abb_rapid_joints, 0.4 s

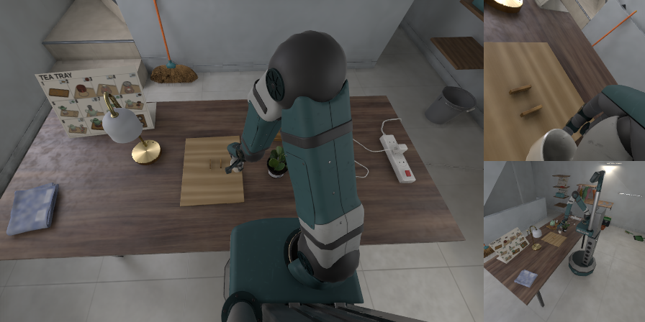R joints -26 30 137 -19 -1, 421 196 115, -8 -5 -100, 89 45 -10, 30, tips 15 15 124, 15 76 125, 6 45 63. Torso joints 663. Base. Head 0 60. Camera 7 173 848, 50 0 -87, 0 -100 0
MoveAbsJ [-26.5,30.1,137.1,-18.7,-0.8], vmax, fine, tool0;
g_MoveTo 30.3;
Set_thumb [14.9,15.3,124.4];
Set_index [14.7,76.3,125.2];
Set_middle [6.5,44.9,62.8];
Set_torso [662.6];
Set_base [0.0,0.0,0.0];
Set_head [0.1,60.0];

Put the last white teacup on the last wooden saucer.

MoveAbsJ [-18.0,27.6,121.4,6.7,3.8], vmax, fine, tool0;
g_MoveTo 15.2;
Set_thumb [15.0,27.2,122.6];
Set_index [15.6,66.0,124.3];
Set_middle [6.5,44.9,62.7];
Set_base [0.1,0.0,0.0];
